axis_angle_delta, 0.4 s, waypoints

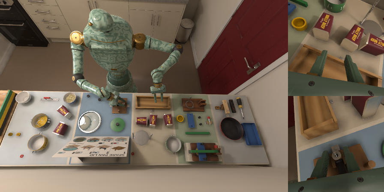R 515 118 60, 10 71 -70, 99 -14 1, 33. L 516 404 137, 68 14 -72, 21 -98 0, 40. Base. Camera 942 233 1139, -42 5 -91, 0 100 5

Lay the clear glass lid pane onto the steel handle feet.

right position: 0.5 -3.5 3.7; rotation: -0.61 0.14 -0.78 0.8
left position: 1.3 -5.5 -0.5; rotation: 0.55 -0.81 -0.20 0.9
base: 0.0 0.0 0.0
